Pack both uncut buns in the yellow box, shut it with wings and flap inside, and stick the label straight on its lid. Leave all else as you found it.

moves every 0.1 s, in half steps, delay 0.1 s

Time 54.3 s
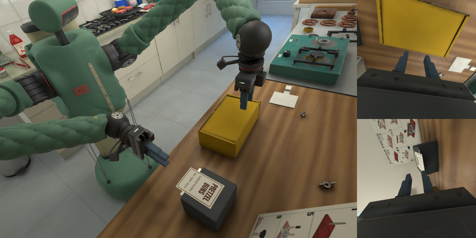C541 R473616338577524441481597514026e328553315 L541607383500600500557500582040e519526506

R513514489496500493500
R531530479491500486500
R543542471488500483500e549568490
R544540468488500483500e549562494
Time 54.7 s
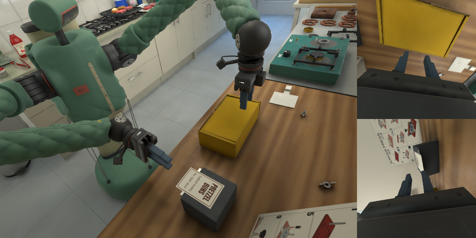C541 R476619336578519440485598511026e331558314 L541607383500600500557500582040e519526506

R539526472489500487500
R534512476
R532500477
R527496478499500498500
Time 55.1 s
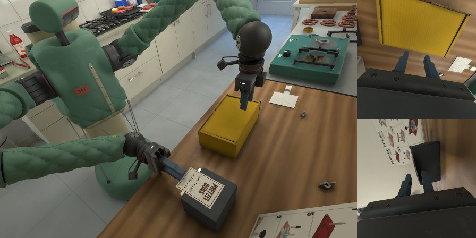C541 R485626330579508439494600505026e339567313 L541607383500600500557500582040e519527506

R515496487e518508502
hold
R497496499
R497496499500500500474
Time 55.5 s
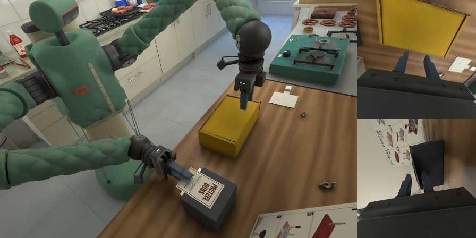C541 R489626327579507439495600504026e341568313 L541607383500600500557500582040e519526506

hold
hold
hold
hold
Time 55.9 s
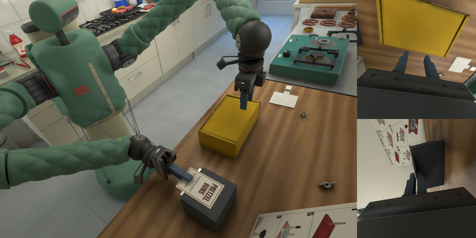C541 R489626327579507439494600504003e341568313 L541607383500600500557500582040e519526506

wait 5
R498492501
R501476497
R506456494
R508442493e502478506
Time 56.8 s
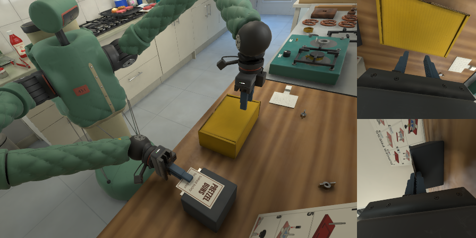C541 R490625326579508439494600505003e341567313 L541607383500600500557500582040e519526506

R506438498e504476507
R510430505e511482507
R514436516e520488508
R524454547e542494513
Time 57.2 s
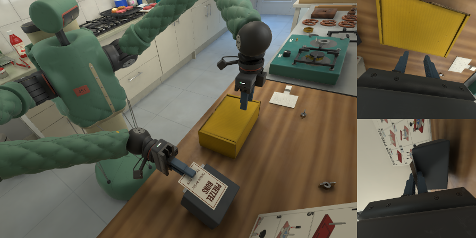C541 R492618325579511440491599507008e340560315 L541607383500600500557500582040e519526507

R532472578496498493500e565504518
R540490600e584512523
R544504606497498497500e589516527
R545504609497496497500e594512534
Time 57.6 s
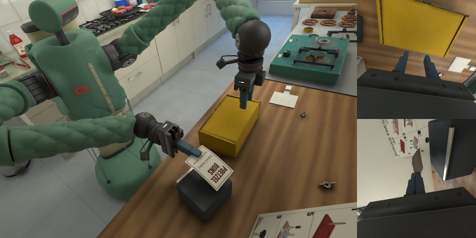C541 R499610339579508440494600505000e351557319 L541607383500600500557500582040e519526507

R543500608e591510537
R540498607499498498500e589510540
R541498609500498500500e591512545
R541498611e587512547
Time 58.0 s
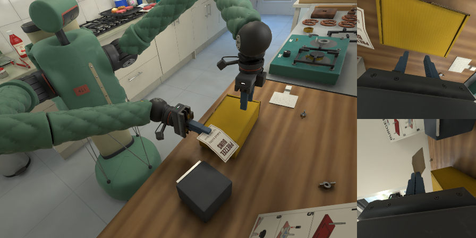C541 R508611361581507441495600504000e369558327 L541607383500600500557500582040e519526506

R543498610500498500500e589516552
R541500604500498500500e583516552
R537498597502498499500e577516552
R528498577e561516543
